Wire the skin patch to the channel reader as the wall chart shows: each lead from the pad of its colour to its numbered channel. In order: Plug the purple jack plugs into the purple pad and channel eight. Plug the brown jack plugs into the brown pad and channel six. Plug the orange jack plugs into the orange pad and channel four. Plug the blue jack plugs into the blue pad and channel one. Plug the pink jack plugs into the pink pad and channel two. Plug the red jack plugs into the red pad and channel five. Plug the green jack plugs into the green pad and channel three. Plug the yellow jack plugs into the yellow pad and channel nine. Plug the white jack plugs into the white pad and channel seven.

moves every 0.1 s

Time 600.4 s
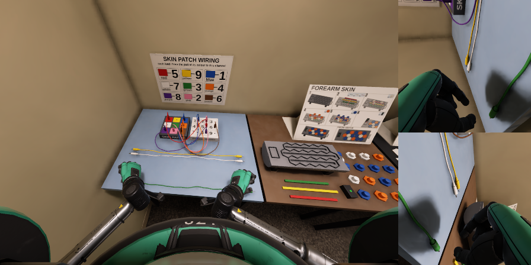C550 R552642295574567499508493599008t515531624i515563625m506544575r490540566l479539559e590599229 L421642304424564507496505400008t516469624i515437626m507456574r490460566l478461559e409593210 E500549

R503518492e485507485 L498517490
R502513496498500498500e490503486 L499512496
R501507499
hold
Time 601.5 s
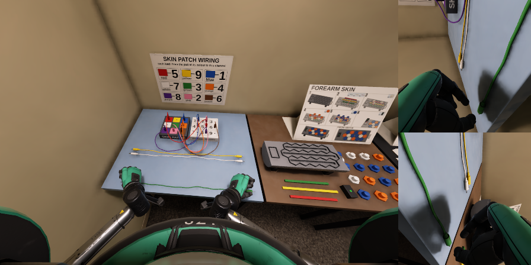C550 R553646293576565496508496600008t515531624i515563625m506544575r490540566l479539559e585601224 L421646301424564506496505400008t516469624i515437626m507456574r491460566l478461559e408592208 E500549

hold
hold
R500505500501501500500 L499506501
R500511501502501500500 L498512501500501500500
R499514501 L499514500
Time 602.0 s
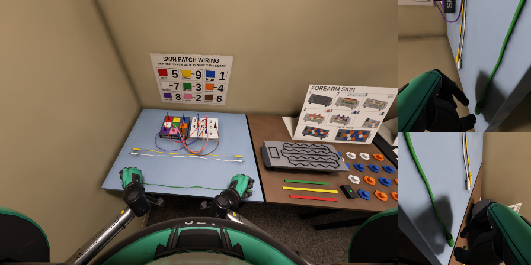C550 R553649293576565496509495599008t515531624i515563625m506544575r490540566l479539559e584601224 L421648302424564507495505400008t516469624i515437626m507456574r491460566l478461559e409592208 E500549

R500513500 L500513500e500502504
R500510500 L500510500
R500506500 L499506500
R500503500 L500503500t500500501
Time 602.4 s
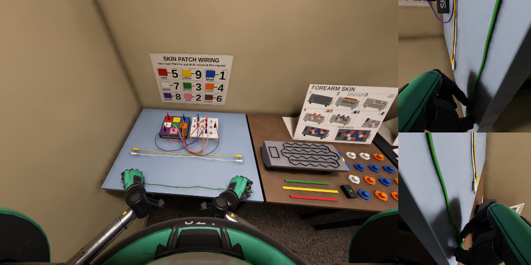C550 R552653293576565497509495599008t514531624i515563625m506544575r490540566l479539559e583602224 L421652302424564507495505400007t514469624i515437626m507456574r490460566l478461559e409593209 E500549

Lt501501501
Rt503499501 Lt502501501
hold
Rt503501501i500498500 Lt503497500i501503500
Rt502505500i500495500 L499502499t503495500i501505500
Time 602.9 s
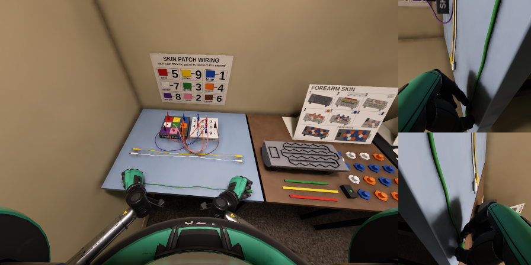C550 R552653293576565497509495599006t513532624i515562625m506543575r490540566l479539559e583602224 L421652302424564507495505400007t513468625i515438626m507456574r491460566l478461559e409593210 E500549

Rt502505500 Lt502494500i501506500
Rt502506500i500495500 Lt502494500i501507500
Rt502505500i501494500 Lt502494500i501508500
Rt502501500i501496500 Lt502498500i501506499
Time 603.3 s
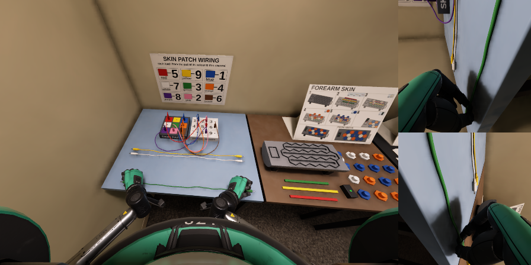C550 R552653293576565497509494599001t513535625i515559627m506543575r490540566l479539559e583602224 L421652302424564508495506400000t513464625i515441627m507456574r491460566l478461559e409593210 E500549

Rt502506498i501493498m500500499r500500499 Lt502494498i501509497m500500499r500500499
Rt503511496i502489495m500500497r500500497l500500497 Lt503489496i502513495m500500497r500500497l501499498
Rt503514495i503486494 Lt504484494i503514494l501499497
Rm500500497r500500497l501500497 Li502512494m500500497r500500497
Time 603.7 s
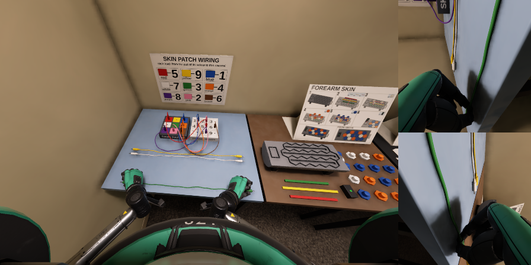C550 R552653293576565497509494599000t514537624i516559626m506544572r490540564l479539557e583602224 L421652302424564508495506400000t513464624i516443627m507456571r491460563l479460557e409593210 E500549

R500502499i502485495m500500497r500500497l501501498 Lt503485495m500500497r500500497l501500498
Ri502485495m500500497l501501498 Li503515494m500500497l500500498
R500500500m500500497r500500497l500500498 L500501500t503488496m500500497r499500497l500500498
R498492504m500500497l500500498 L502494503
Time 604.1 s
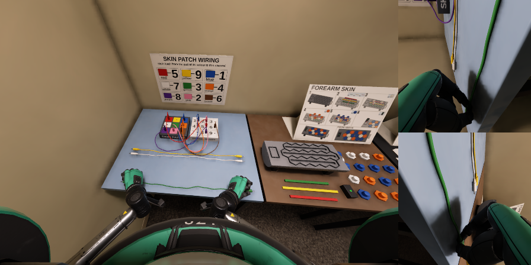C550 R552653294576565497509494599000t514537624i516558626m506544569r490540560l479540554e583602224 L421652302424564507495505400000t514463624i516442626m507456568r490460560l479460555e409593210 E500549

R496482511500500501500t502512496m500500497r500501497l500500498 L506484508499500498500t502488496m500500497r500500497l500499498
R493469522502502506500t502509498i502490497m500500497r500501497l500501498 L510469518500499494500t501490497i501513496m500500497r500499497l500499498
R491461532504504512500t501506499i501493498m500500497r500501498 L515460526500499488500t501493498i500509497m500500497l500499498
R489458540507505519500r500502499 L517457533500498480500t502495499i501508498r500498499l500499499
